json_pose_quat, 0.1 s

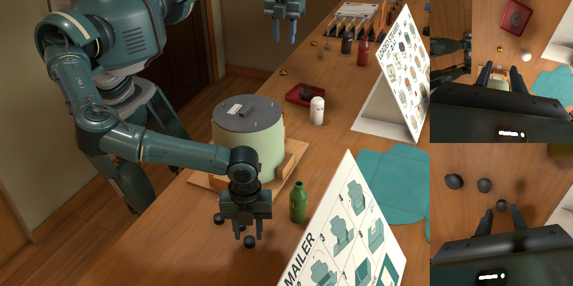R 572 -295 27, 0 1 -100, 91 42 0, 38. L 426 267 255, 0 1 -100, 100 -1 0, 38. Base. Camera 883 -836 761, -45 66 -60, 86 50 -10
{"right": {"position": [0.572, -0.295, 0.027], "rotation": [0.002, -0.539, -0.842, -0.002], "gripper": 0.038}, "left": {"position": [0.426, 0.267, 0.255], "rotation": [0.004, -0.709, -0.705, -0.001], "gripper": 0.038}, "base": [0.000, 0.000, 0.000]}

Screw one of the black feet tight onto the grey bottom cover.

{"right": {"position": [0.573, -0.294, 0.024]}, "left": {"position": [0.427, 0.267, 0.255]}}
